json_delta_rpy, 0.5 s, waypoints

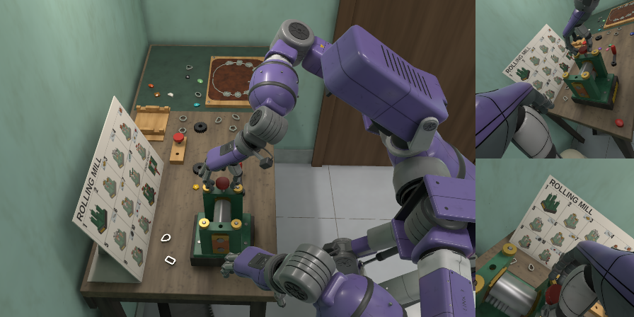R 535 15 214, 1 0 -100, 100 0 1, 38, tips 15 21 124, 24 74 125, 6 74 125, -10 41 66. L 448 310 273, 0 0 -100, -77 64 0, 96, tips 15 12 123, 21 -106 124, 4 -106 125, -13 -107 122. Base. Camera 471 720 1095, 2 -67 -74, -100 -3 -1

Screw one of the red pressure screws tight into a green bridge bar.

{"right": {"position": {"x": -1.3, "y": -9.0, "z": -1.0}, "rotation": {"roll": 0.0, "pitch": -1.5, "yaw": 0.0}, "grip": 0.13, "thumb": {"thumb_x": 3.2, "thumb_y": 35.1, "thumb_z": -11.9}, "index": {"index_x": -1.9, "index_y": -18.8, "index_z": -4.0}, "middle": {"middle_x": -0.8, "middle_y": -18.1, "middle_z": -6.6}, "ring": {"ring_x": 0.0, "ring_y": 0.0, "ring_z": -3.0}}, "left": {"position": {"x": 0.1, "y": 0.2, "z": -0.4}}, "base": {"forward": -0.1, "left": 0.0, "turn_left": 0.0}}
